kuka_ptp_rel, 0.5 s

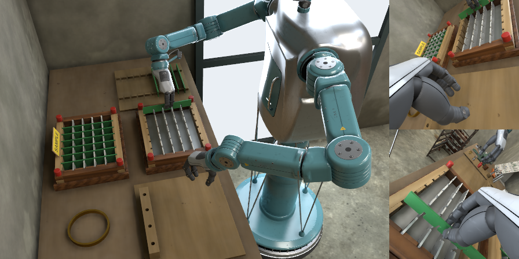R joints 60 25 -54 81 85 -78 -59, 495 -76 100, 4 2 -100, -17 99 1, 2, tips 15 37 124, 22 54 125, 4 54 125. L joints 87 86 -97 119 90 -40 -14, 414 333 138, 0 0 -100, -74 68 0, 33, tips 15 -23 124, 21 -71 125, 4 -71 126. Torso joints 319. Base. Camera 507 1091 1065, -7 -72 -69, -100 10 0

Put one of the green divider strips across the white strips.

R: PTP_REL {A1 -2.37, A2 1.91, A3 0.34, A4 4.06, A5 -2.13, A6 3.40, A7 1.53}
R: GRIP(0.3)
L: PTP_REL {A1 -0.01, A2 -0.03, A3 0.00, A4 -0.06, A5 0.05, A6 0.01, A7 -0.05}
L: GRIP(33.8)
